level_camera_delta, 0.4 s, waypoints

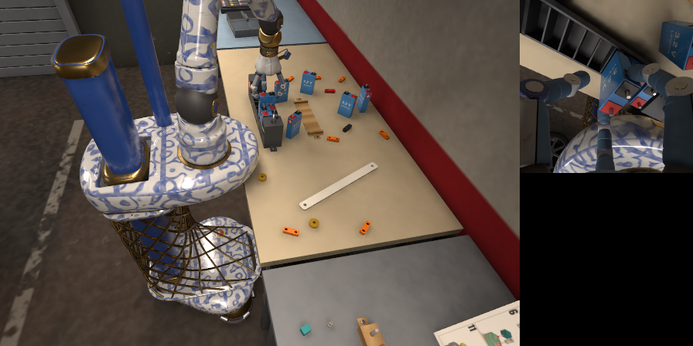R 42 617 932, -1 100 0, 20 0 -98, 54, tips 0 -30 145, 34 16 146, -33 15 146. Base. Camera 1607, 2 75 66, 100 -3 0

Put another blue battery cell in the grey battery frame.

R501512501500500500485t500500500i490498498m510499498 B500500500
